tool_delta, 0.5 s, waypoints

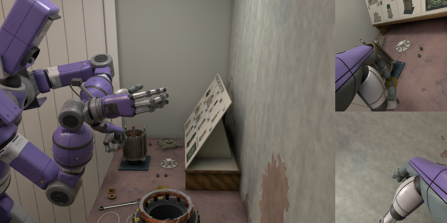R -49 257 861, 79 -18 59, 58 -10 -81, 96, tips 15 -12 123, 21 106 124, 4 106 125, -13 107 122. L -208 600 1161, 1 100 -1, -65 0 -76, 11, tips 17 -29 106, 17 -64 108, 6 -45 64, -10 -42 58. Base. Camera 747, 0 35 94, 100 0 0

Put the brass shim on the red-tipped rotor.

R499500500500500500500t500500500 L442357430501500458489t500499498i501504498m500500500r500500500 B500500500
